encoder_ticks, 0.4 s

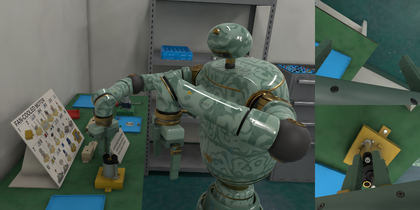R joints 95 18 -83 76 -136 114 84, 581 -87 120, 0 -1 -100, -90 -43 1, 17. L joints 117 58 -86 108 148 -129 98, 480 287 269, 0 0 -100, 0 100 0, 110. Torso joints 233. Base. Camera 749 907 672, -34 -88 -33, -94 34 5
3123,2256,1103,2916,497,3342,3009,17,3374,2703,1069,3275,3735,585,3163,110,233,0,0,2048

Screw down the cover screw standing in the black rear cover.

3135,2260,1096,2922,511,3338,2954,17,3375,2703,1069,3275,3735,585,3163,110,233,0,0,2048
